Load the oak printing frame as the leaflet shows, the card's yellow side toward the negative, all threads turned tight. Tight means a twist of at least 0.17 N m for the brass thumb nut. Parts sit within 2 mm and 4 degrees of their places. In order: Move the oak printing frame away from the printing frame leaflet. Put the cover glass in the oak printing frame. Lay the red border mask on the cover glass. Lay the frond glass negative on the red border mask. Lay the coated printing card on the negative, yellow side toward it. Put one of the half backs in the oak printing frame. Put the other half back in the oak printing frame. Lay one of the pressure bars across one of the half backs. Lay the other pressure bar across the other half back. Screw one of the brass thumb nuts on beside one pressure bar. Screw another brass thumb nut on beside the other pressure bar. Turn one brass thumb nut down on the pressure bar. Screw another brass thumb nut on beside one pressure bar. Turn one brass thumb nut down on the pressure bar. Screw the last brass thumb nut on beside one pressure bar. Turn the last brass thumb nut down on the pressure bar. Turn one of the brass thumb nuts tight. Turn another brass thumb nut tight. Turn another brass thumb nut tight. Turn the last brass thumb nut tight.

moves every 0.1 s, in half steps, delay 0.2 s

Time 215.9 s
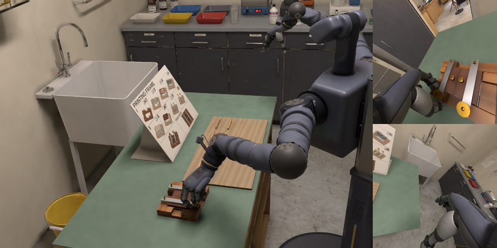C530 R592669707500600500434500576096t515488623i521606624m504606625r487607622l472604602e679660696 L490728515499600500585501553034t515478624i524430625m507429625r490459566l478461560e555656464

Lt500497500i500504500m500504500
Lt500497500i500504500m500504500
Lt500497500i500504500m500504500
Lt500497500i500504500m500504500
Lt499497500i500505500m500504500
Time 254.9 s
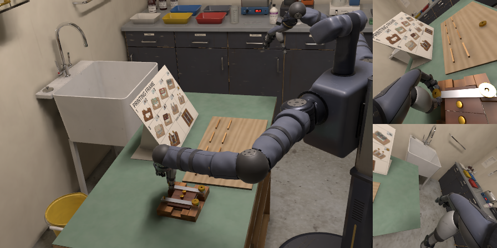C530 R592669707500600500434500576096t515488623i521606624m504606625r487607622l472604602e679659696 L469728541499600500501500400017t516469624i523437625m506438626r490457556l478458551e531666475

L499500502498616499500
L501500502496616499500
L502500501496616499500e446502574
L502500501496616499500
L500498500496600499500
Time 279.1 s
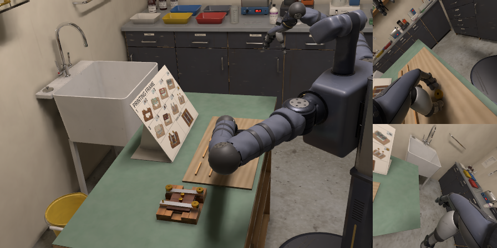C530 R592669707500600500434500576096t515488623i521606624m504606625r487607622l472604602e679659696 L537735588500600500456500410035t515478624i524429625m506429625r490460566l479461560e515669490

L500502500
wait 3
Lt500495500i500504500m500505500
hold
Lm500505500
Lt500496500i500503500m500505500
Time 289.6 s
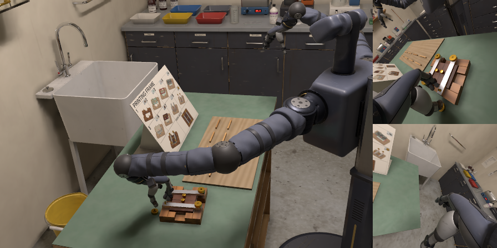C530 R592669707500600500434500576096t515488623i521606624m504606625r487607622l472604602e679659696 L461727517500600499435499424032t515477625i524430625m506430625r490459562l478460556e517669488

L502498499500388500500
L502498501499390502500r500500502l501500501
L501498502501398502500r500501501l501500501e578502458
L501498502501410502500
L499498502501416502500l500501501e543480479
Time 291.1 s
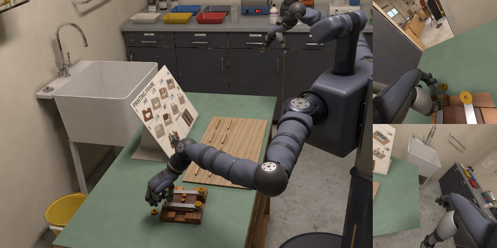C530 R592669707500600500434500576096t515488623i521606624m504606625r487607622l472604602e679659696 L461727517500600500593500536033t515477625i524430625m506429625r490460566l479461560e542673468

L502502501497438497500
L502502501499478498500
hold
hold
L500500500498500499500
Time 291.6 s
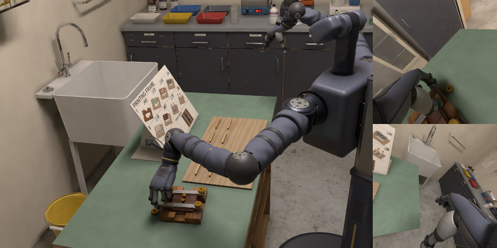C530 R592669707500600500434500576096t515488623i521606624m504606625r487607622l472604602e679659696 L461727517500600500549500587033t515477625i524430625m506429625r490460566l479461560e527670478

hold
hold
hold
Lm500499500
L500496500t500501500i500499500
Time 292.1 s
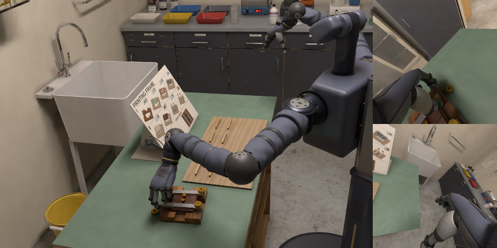C530 R592669707500600500434500576096t515488623i521606624m504606625r487607622l472604602e679659696 L461728517500600500549500587033t515477625i524430625m506429625r490460566l479461560e526670479

L500492500m500499500
L502480501i500499500
L502470501
L504470501502498501500e502506501
L508480502e502508499
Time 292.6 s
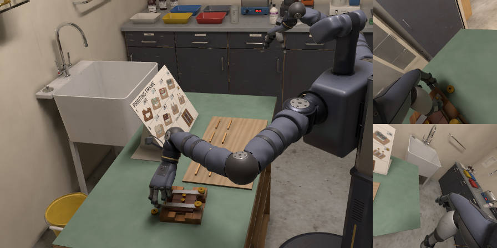C530 R592669707500600500434500576096t515488623i521606624m504606625r487607622l472604602e679659696 L461725517500600500549500587034t514478625i524429625m506428625r490460566l479461560e526670479

hold
L501502502
hold
hold
hold
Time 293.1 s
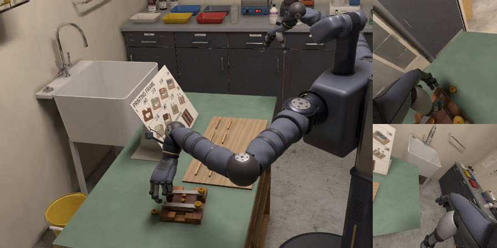C530 R592669707500600500434500576096t515488623i521606624m504606625r487607622l472604602e679659696 L462721518500600500548500588035t514478625i524428625m506428625r490460566l479461560e527671478

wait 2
L505514497
L509526496
L509528496
L507524498
L504514499
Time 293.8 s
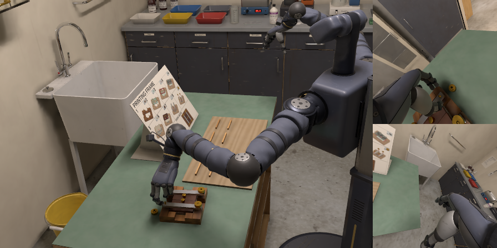C530 R592669707500600500434500576096t515488623i521606624m504606625r487607622l472604602e679659696 L463724517500600500548500588035t514478625i524428625m506428625r490460566l479461560e527671478

L502504499
hold
hold
hold
Lt501494500i500505500m500505500
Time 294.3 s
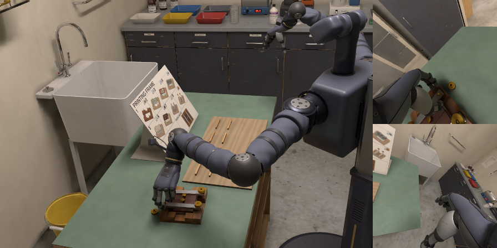C530 R592669707500600500434500576096t515488623i521606624m504606625r487607622l472604602e679659696 L464728517500600500548500588035t514478625i524428625m506428625r490460566l479461560e528671477

hold
Lt500495500i500505500m500505500
Lt500495500i500505500m500505500
Lt500496500i500505500m500505500
Lt500496500i500505500m500505500
Lt500495500i500506500m500505500
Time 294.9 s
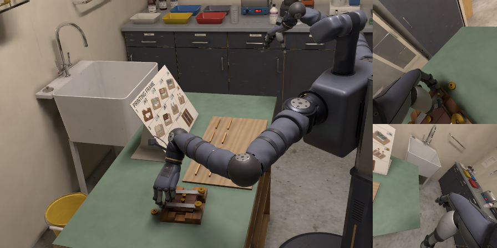C530 R592669707500600500434500576096t515488623i521606624m504606625r487607622l472604602e679659696 L464728517500600500548500588022t515471625i524435626m506435625r490460566l479461560e528671477

Lt500495500i500506500m500505500
Lt500495500i500506500m500505500
Lt500495500i500506500m500505500
Lt500495500i500506500m500505500
Lt500495500m500505500
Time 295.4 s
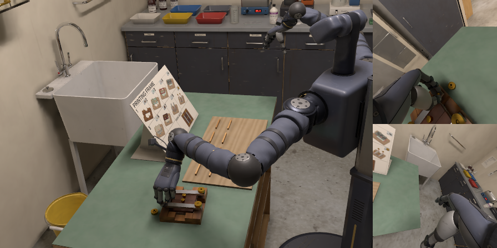C530 R592669707500600500434500576096t515488623i521606624m504606625r487607622l472604602e679659696 L464728517500600500548500588006t515464625i524444626m506443625r490460566l479461560e528671477

L500500500500524500500t500496498i499502498m500501499
L498500499500570500500t501492497i498504498m500502498r500499498l500499498
L501500498500602500500t501487494i498505497m499503497r500500497l501500497e581510448
L501498498500612500500t502485494i499505498m499504498r500500497l501499497
L501500498499610502500t501487495r500500497l501499497e582508461
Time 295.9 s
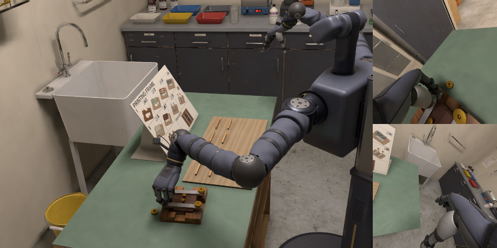C530 R592669707500600500434500576096t515488623i521606624m504606625r487607622l472604602e679659696 L464728517500600500567499574000t515460624i523450625m506448624r490460565l478461559e533671474

L499500498501600502500m500502499r500500497
L498500499502590501500i499505498r500500497l500500498
L496500499502584501500r500500497l500500498
L496500501501580502500l500500498
L498500501501576502500r500499498l500499498e498508501
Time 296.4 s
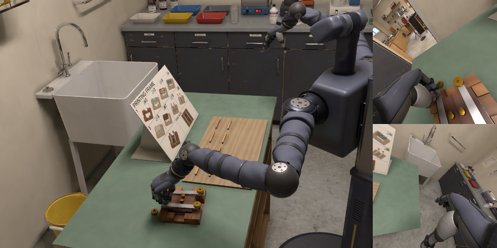C530 R593669707500600500434500576096t515488623i521606624m504606625r487607622l472604602e679659696 L464728517501600499599499488000t515455622i524450625m505452622r490460560l479460555e551671464

L498500499502576501500t501494498i498504498m500498501
L498500501502578501500t501499500i499502499m501497502r500498499
L498502501500582500500r500499501l500500501e457528519
L499502504501592498500r500500502l500501502
L501502504501604498500t501497499m500497502
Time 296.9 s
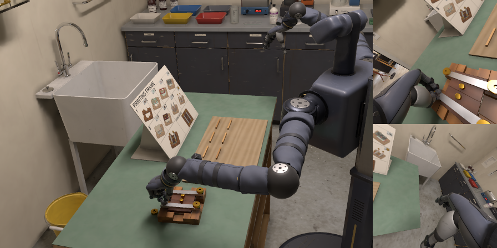C530 R592669707500600500434500576096t515488623i521606624m504606625r487607622l472604602e679659696 L464728516500600500566500425000t515455623i524449625m506453622r490459557l478459552e550673465

L501502504501610498500t501495498i498504499m500498502
L503502505499614498500t501494498l501499500
L503502503498616499500t501493497i498505498m500498501r499499499
L503502503498616499500t501491497i498506498m500498501l500499499
L503504503499616498500i498507497m500498501r500499498
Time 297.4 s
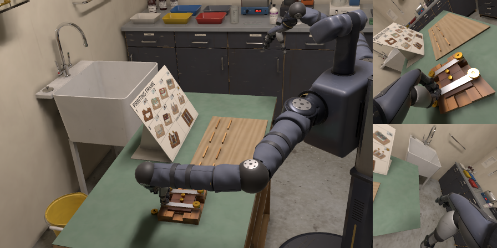C530 R592669707500600500434500576096t515488623i521606624m504606625r487607622l472604602e679659696 L463727517499600500477500403000t515455623i524449625m506454621r490459559l478460554e530674476

L504504501497616497500t502489496m500499501l500500498
L504502501496616499500r500499498
L504502501496610499500i498507497
L502502499497572497500l500499499
L502502499497528497500
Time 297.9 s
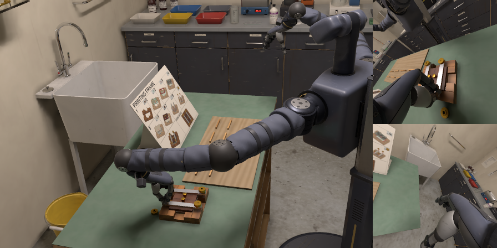C530 R592669707500600500435500576096t515488623i521606624m504606625r487607622l472604602e679659696 L463727517499600501404499473000t515455623i523450625m505455621r490457557l478459552e512668494

Lr500500499
hold
L503502497
Re501500498 L503494497e499486502
L503486497
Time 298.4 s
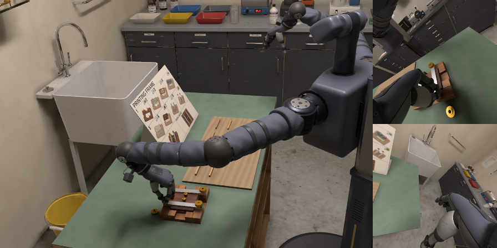C530 R592669707500600500434500576096t515488623i521606624m504606625r487607622l472604602e679659696 L463727517500600501400500505000t516455623i523449625m505456621r490457556l478458551e510668497

L502480499
L502480499t501490496
L500482500
Re501500498 L498490501e498480506
Li498509497e500484508
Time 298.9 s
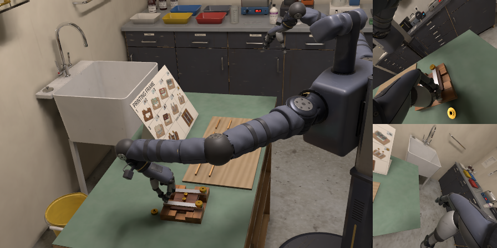C530 R592669707500600500434500576096t515488623i521606624m504606625r487607622l472604602e679659696 L464724517500600501400500505000t516454623i524449625m505454621r490457556l478458551e511665497

hold
Lt500496499i499506498m501498502r500499498l500499499
Lt499502500i499503499m500495503r500499500l501500500
Li499502499r500501502l501501502
Lr500502504l501502503
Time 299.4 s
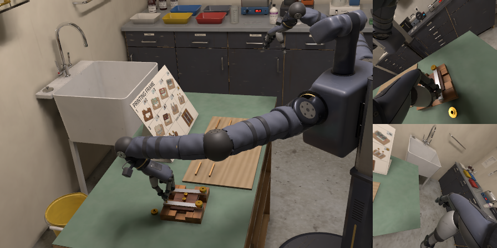C530 R592669707500600500434500576096t515488623i521606624m504606625r487607622l472604602e679659696 L463723517500600500400500505000t516454623i524449626m505454622r490457555l478458550e510662497

Lr500501502l500501502
L500494500500488500500t499505500i500498500m500491503r500501502l500500501
L500490500500470500500t499515501i502488501m500483504r500502503l500500502
L502490501500444500500t499523501i501483501m500477504r500503504l501502505
L504494501500422500500t500519501i501484500m500482501r500501506
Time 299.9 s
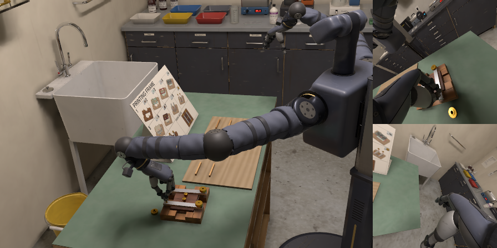C530 R592669707500600500434500576096t515488623i521606624m504606625r487607622l472604602e679659696 L463722517500600500400500501000t516456622i524448626m505453622r490458559l478459553e510662497

L504500501500406500500i499490499r500499504l500501504e534550451
L502502501500398500500r500499503e547556443
L502500501500394500500t500501500i499498500m501499500e559548438
L502498499500394500500
L502496501500394500500t500499501i499500500m501501500
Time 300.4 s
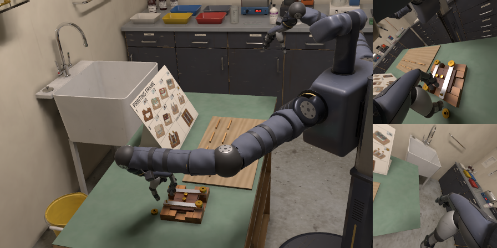C530 R592669707500600500434500576096t515488623i521606624m504606625r487607622l472604602e679659696 L464721518500600500425500434037t515479624i525428626m505427626r490460565l479461559e518672487

L501498502500394500500e585558449
L502500501500394500500t500499500
L501500502501394502500
L501500502499396502500e576524467
L503500505500398500500
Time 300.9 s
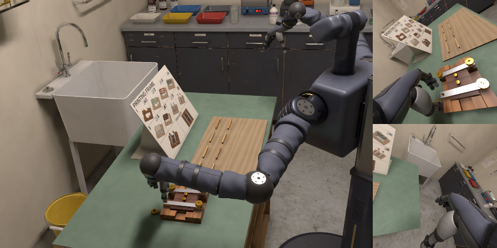C530 R592669707500600500434500576096t515488623i521606624m504606625r487607622l472604602e679659696 L464721518501600499515499401036t515479625i524428626m506428626r490460566l478461559e538685472

L501500504502402501500e545500481
L501500504502406501500e528498489
L501502502500406500500
L501502502500404500500e487492503
L501500504500402500500
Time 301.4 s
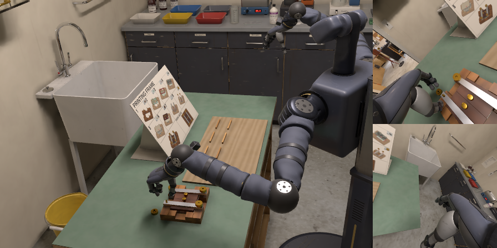C530 R592669707500600500434500576096t515488623i521606624m504606625r487607622l472604602e679659696 L464721518500600500589500454036t515478624i524428626m506428626r490460566l478461559e552687466

L499500504500398500500e442484521
L499500502498398499500
L499500502498402499500
L499502502499414498500e427474538
L500500500499436498500
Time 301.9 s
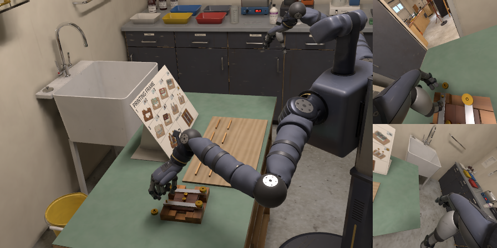C530 R592669707500600500434500576096t515488623i521606624m504606625r487607622l472604602e679659696 L465721519500600501591500542036t515478624i524428626m506428626r490460566l478461559e542683470

L502500501499458498500
L502504501499478498500
L500504500498490499500
L500502500
hold
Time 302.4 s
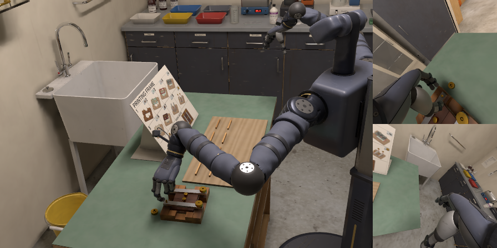C530 R592669707500600500434500576096t515488623i521606624m504606625r487607622l472604602e679659696 L465721519500600500557500582036t515478624i524428626m506428626r490460566l478461559e530678477

hold
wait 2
L501514498
L501528498
L502530501
L502524501
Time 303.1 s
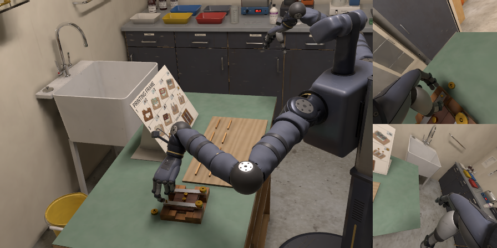C530 R592669707500600500434500576096t515488623i521606624m504606625r487607622l472604602e679659696 L465723519500600500556500583036t515478624i524428626m506428626r490460566l478461559e529678477

L500514500
hold
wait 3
Lt500496500i500506500m500506500
hold
Lt499496500i500506499m500506499
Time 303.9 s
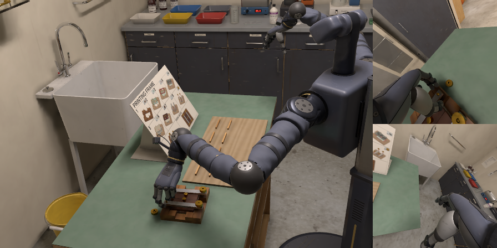C530 R592669707500600500434500576096t515488623i521606624m504606625r487607622l472604602e679659696 L465728519500600500556500583036t515478624i524428626m506428626r490460566l478461559e529678477

Lt499496500i500506499m500506499
Li500505500m500505500
Lt500496500m500505500
Lt500496500i500504500m500505500
Lt500496500i500505500m500505500
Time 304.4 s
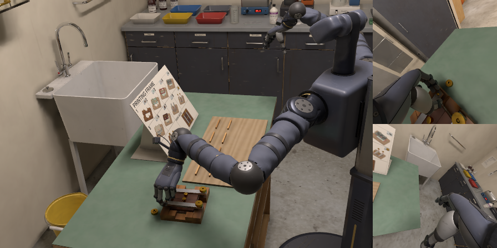C530 R592669707500600500434500576096t515488623i521606624m504606625r487607622l472604602e679659696 L465728519500600500556500583020t515472624i524438625m506438625r490460566l478461559e529678477

Lt500496500i500505500m500505500
Lt500496500i500505500m500505500
Lt500496500i500502500m500505500
Lt500495500i500500499m500504500
Lt500495500
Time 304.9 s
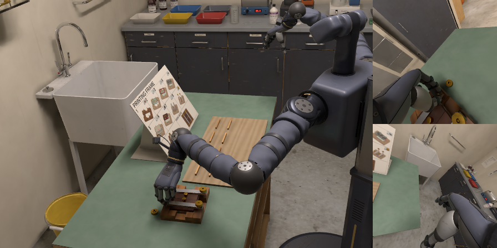C530 R592669707500600500434500576096t515488623i521606624m504606625r487607622l472604602e679659696 L465728519500600500556500583007t515466624i524443626m506446625r490460566l478461559e529678477

Lt500495500
L500500500500524500500t500499499
L500500500502570499500t501494498i499503500m500503499r500500499e557528466
L501500498502600499500t501490496i499505499m499505497r500500497l501500497
L501498498501610502500t501489496m499505497e591530457
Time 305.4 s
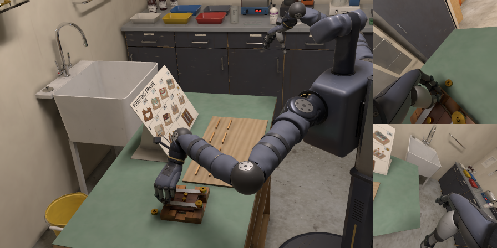C530 R592669707500600500434500576096t515488623i521606624m504606625r487607622l472604602e679659696 L465728519500600499562500579000t515461625i524443625m506449625r490460566l478461559e531678476

L500498500499610502500t501489496i499503499m499504498r500500497
L500500500499606502500t501490496i499503499m500503499r500500497l501500498e560480471
L499502498502600501500t500491496m500502499l501500498e536440477
L499500498502588501500i499503498m500502499r500500497l500500498e512426487
L496500499502578501500l500500498e497450497
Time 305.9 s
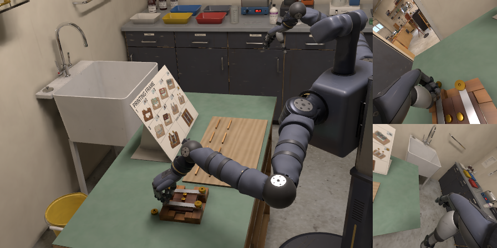C530 R593669707500600500434500576096t515488623i521606624m504606625r487607622l472604602e679659696 L465728519501600499600499493000t516455622i523448624m505455622r490460562l479461556e551681465

L496500501502574501500t500492497r500500497l500500498
L496502501502578501500m500501500r499499498l500499498
L498502501502582499500t500498500i500502500m500498502
L498502501501590498500t499500500i500501500m501496502r499498500l500499500
L497504503501602498500r500499501l500500502e430516536
